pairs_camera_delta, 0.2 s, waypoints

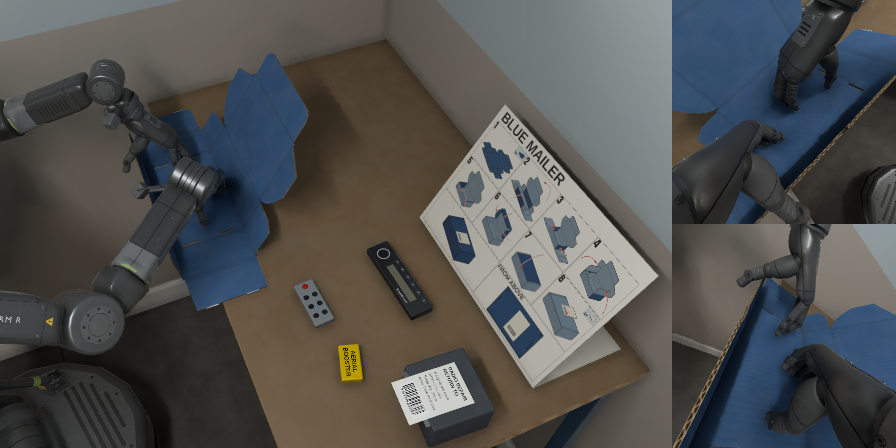R -280 -36 1389, 4 61 79, -14 -78 61, 65, tips 15 7 124, 21 88 126, 4 87 125, -12 89 122, -27 90 109. L -393 -117 1433, -21 76 61, -96 -6 -26, 96, tips 16 14 121, 21 -101 126, 4 -104 125, -13 -106 122, -28 -103 103. Base. Camera 1941, 0 -62 -78

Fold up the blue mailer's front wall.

R: position x=-1 y=+15 z=+9 rotation rx=-0.5 ry=-0.2 rz=+0.2 grip=+1 thumb thumb_x=+0 thumb_y=-1 thumb_z=+0 index index_x=+0 index_y=-1 index_z=-1 middle middle_x=+0 middle_y=+0 middle_z=+0 ring ring_x=+0 ring_y=+0 ring_z=+0 little little_x=+0 little_y=+0 little_z=+0 | L: position x=-4 y=+11 z=+13 rotation rx=-0.2 ry=-0.5 rz=+0.4 thumb thumb_x=-2 thumb_y=-7 thumb_z=+2 index index_x=+0 index_y=-4 index_z=-2 middle middle_x=+0 middle_y=-2 middle_z=+0 ring ring_x=+0 ring_y=+0 ring_z=+0 little little_x=+0 little_y=-1 little_z=-1 | base forward=+0 left=+0 turn_left=+0.0
